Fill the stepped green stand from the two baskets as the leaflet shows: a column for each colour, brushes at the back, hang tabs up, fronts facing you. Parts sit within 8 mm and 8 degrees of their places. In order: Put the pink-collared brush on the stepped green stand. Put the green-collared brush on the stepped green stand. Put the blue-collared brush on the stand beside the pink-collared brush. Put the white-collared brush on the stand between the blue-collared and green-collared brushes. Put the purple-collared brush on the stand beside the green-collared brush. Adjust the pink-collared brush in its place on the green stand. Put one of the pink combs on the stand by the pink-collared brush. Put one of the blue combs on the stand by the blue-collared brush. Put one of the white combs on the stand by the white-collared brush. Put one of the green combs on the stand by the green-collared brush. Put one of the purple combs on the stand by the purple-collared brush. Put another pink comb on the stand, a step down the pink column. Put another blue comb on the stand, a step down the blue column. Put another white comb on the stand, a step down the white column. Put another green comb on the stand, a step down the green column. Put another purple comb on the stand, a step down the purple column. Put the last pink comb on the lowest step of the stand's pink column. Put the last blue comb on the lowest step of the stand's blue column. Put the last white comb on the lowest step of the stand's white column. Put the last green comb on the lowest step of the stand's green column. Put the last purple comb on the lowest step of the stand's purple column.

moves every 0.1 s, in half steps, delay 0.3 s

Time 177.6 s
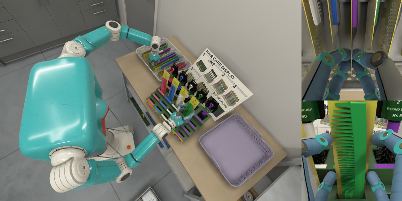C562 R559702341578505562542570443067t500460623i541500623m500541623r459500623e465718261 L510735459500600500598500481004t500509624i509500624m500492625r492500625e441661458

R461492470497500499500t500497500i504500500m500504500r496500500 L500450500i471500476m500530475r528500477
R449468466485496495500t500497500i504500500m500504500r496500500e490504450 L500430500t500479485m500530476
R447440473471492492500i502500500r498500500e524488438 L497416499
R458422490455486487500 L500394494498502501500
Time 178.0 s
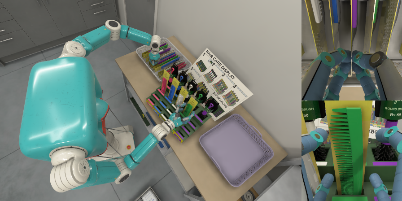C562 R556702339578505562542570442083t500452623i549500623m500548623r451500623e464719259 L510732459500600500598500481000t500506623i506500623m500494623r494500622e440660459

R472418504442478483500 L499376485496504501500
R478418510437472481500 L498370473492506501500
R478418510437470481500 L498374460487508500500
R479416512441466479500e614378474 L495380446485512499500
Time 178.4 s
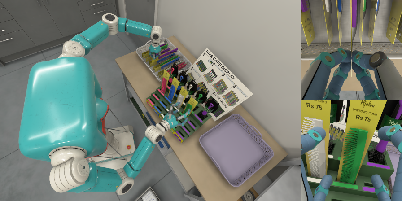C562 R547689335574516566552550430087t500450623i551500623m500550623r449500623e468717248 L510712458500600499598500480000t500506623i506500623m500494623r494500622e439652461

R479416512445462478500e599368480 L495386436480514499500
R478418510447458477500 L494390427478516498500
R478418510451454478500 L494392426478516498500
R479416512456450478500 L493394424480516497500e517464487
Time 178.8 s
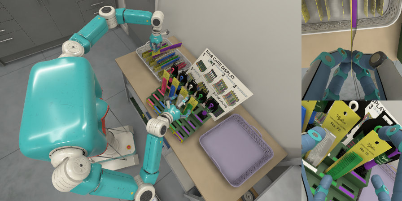C562 R543672337562536570573508432087t500450623i551500623m500551623r449500623e494695240 L510686448500599490596497473000t500506623i506500623m500494623r494500622e438641462

R479416512457448477500 L494396421479516495500e516462486
R481416511461446476500 L494400417477518496500
R479418512466442477500 L492408411474518495500
R479418512470440477500 L494418404474516495500
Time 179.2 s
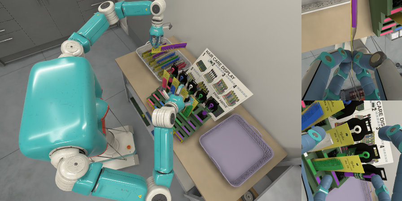C562 R538655340544553572590474464087t500450623i551500623m500551623r449500623e508667239 L509663432500597474592490463000t500506623i506500623m500494623r494500622e441634460

R479418512475438478500 L493426396476516492500
R482428515481440477500 L490440388475518490500
R484444519486446480500 L491454384475518490500
R490478525491462486500 L491470379475516490500
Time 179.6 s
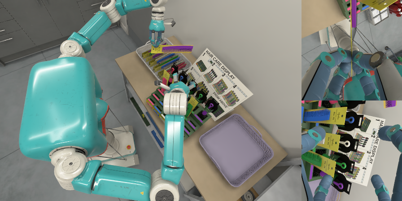C562 R534638342524565572589455512087t500450623i551500623m500551623r449500623e513647244 L508645411499590457586479454000t500506623i506500623m500494623r494500622e446628456

R497506527495476491500 L491484378475514490500
R500514517 L491494384475514490500
L491498397477512489500
L491498420484508491500
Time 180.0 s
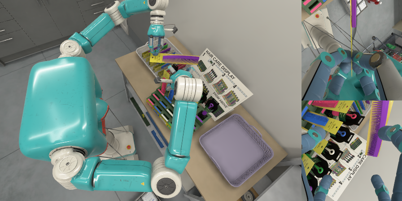C562 R531630347507570571573448544087t500450623i551500623m500551623r449500623e514637253 L506636386499581442578464449000t500506623i506500623m500494623r494500622e452628451

L495498446490504495500
L497498474495502498500
L497498493
hold
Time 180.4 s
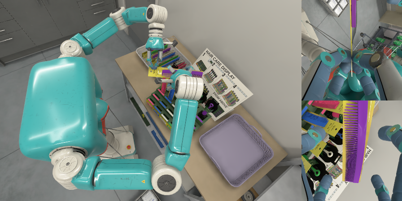C562 R531632349506570571571447547087t500450623i551500623m500551623r449500623e514638255 L505636365499573431571452449000t500506623i506500623m500494623r494500622e459632446

hold
hold
hold
hold
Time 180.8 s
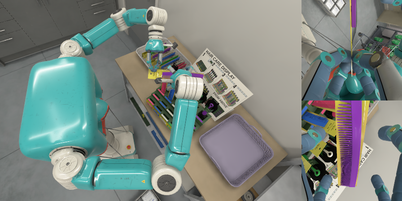C562 R532632349506570571571447547087t500450623i551500623m500551623r449500623e514638255 L505636363499572430571451449000t500506623i506500623m500494623r494500622e460633445

L497498499
hold
hold
R498508511500500504500 Lm501529477r528501477
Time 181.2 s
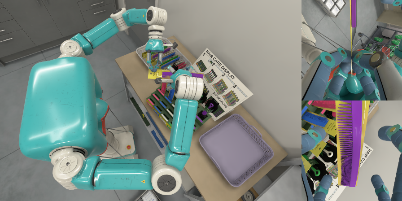C562 R532632349506570571571447546087t500450623i551500623m500551623r449500623e514638255 L505636363499571430571451449000t500506623i506500623m500494623r494500622e460633445

R500520522500502506500
R499528526498504507500 L498498501
R499528526498504507500
R498524524
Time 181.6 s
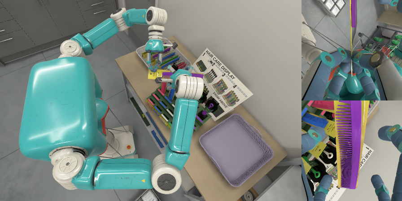C562 R532633350504570571572449546087t500450623i551500623m500551623r449500623e514638256 L505636363499572430571451449000t500506623i506500623m500494623r494500622e460633445

R498518518t500505500i496500500m500496500r505500500
R498508511t500506500i495500500m500495500
R497502503i495500500m500495500r505500500
Rt500505500i495500500m500495500r505500500
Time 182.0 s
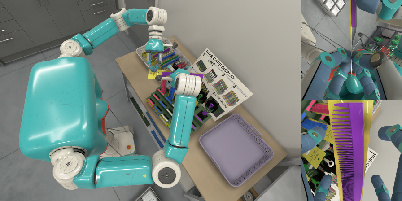C562 R532639356503571570575452545087t500450623i551500623m500551623r449500623e514641260 L505636363499572430571451449000t500506623i506500623m500494623r494500622e460633445

Rt500505500i495500500m500495500r505500500
R498496501t500505500i495500500m500495500r505500500
Rt500505500i495500500m500495500r505500500
Rt500500501i495500500m500495500r505500500 Li471501476m501529477r528501476
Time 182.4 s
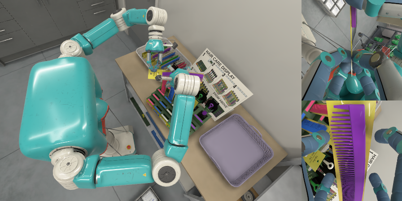C562 R532640356503571570575452545075t500456623i545500623m500545623r455500623e514642261 L505636363499572430571451449000t500506623i506500623m500494623r494500622e460633445

R497496499t500499500i495500500m500501500r505500500 Lt500484489i477501483m501523484r523501483
Rt500505499i494500499m500494499r506500499 Lt500494497i491500496m500508496r508500496
Rt500515497i482500496m500481496r518500496 L498496501t500501500i501500500m500499500r499500500
Rt500523493i470500490m500468490r530500490 L497494503t500502500i502500500m500498500r498500500
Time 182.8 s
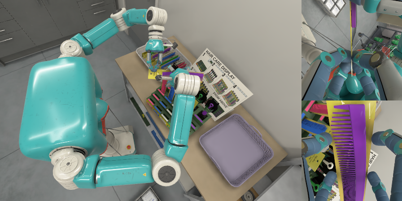C562 R532640357503571570575452545069t500459623i541500623m500542623r459500623e514642261 L505636363499572430571451449000t500506623i506500623m500494623r494500622e460633445

R498498494t500525492i467500488m500466488r533500488 L498490505t500503499i503500499m500497499r497500499
R497502474501502502500 L498478518t500503499i503500499m500497499r497500499
R499508451501508504500 L499462537t500506499i506500499m500494499r494500499
R511522445505526509500 L502450561503500501500t500505500i505500500r495500500
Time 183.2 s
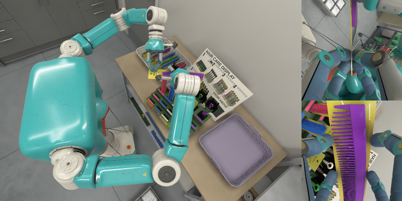C562 R532640357503571570575452545064t500462623i539500623m500539623r462500623e514642261 L505636364499572430571451449004t500509623i509500623m500491624r491500623e460633445

R523536449510548515500t500522493 L507452581507496502500i504500501
R531546456516560520500 L518498589515490507500m500498501r499500501
R535550461523566521500 L528550588523486511500
R535552463529566526500 L534580579526484514500
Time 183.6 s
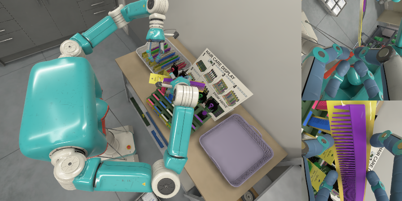C562 R534644347510569571583454533063t500462622i538500623m500539623r463500623e514646252 L506628374499572431571452449014t500514623i514500622m500486622r486500622e458629446

R535552463535564525500 L535590570528484513500
R535552461540560526500 L534596568529482510500
R537550461543558524500 L533596567529482508500
R537550463550554524500 L534594568529480508500
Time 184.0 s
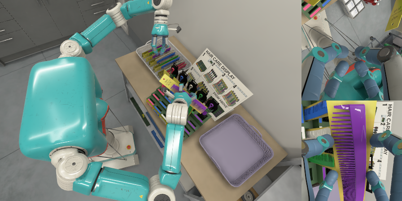C562 R542655339534560573593469482063t500462622i538500623m500539623r463500623e511657240 L512639393499583444580467450016t500515623i515500623m500485623r486500623e455629449

R535552463554550525500 L533594567528480507500
R537552461558546523500 L534596568528480507500
R537550463560542523500 L533596567528480507500
R539552466563538521500 L533594565529480504500
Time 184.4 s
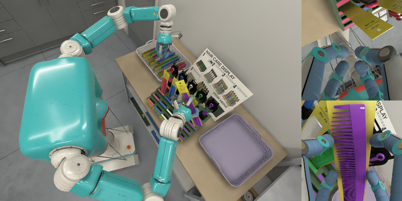C562 R551667330555543572580500439063t500462622i538500623m500539623r463500623e503676233 L520661408500593462588483457016t500515623i515500623m500485623r486500623e455633450

R541550474563532519500 L532596563529480502500
R547544495558524517500 L528598558524482502500
R549536516550518513500 L525598548522484500500
R541526525537512508500 L518600536517488500500
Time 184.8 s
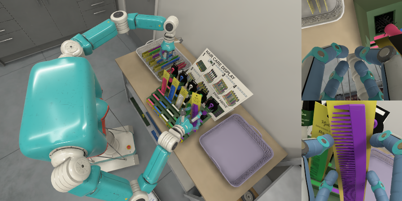C562 R560679322570522568555543428063t500462622i538500623m500539623r463500623e487700235 L528682423499598482595495468016t500515623i515500623m500485623r486500623e457639448

R528518524523508504500 L512600526512490498500
R513506512511504502500 L505596513507494497500
L501590504506496500500
R498496501 L500572500
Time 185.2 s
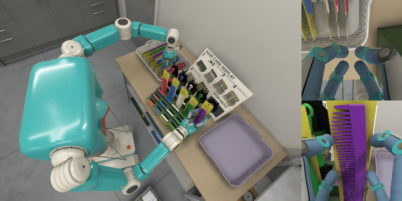C562 R570686325577506564543569441063t500462622i538500623m500539623r463500623e477711248 L533705433499600496598500478016t500515623i515500623m500485623r486500623e461647444

L499550498
L497524499
L497506499
hold
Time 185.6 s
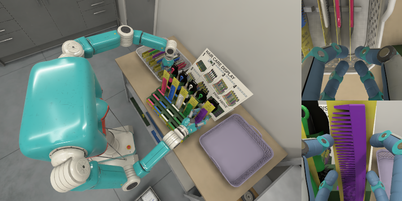C562 R571687327578505563542571443063t500462622i538500623m500539623r463500623e477712252 L534723434500600500598500481016t500515623i515500623m500485623r486500623e463656441

hold
R497498499 L497498499
R497502499 L496502500
R495504498503500501500e497500493 L493506498
R495504498 L493508498
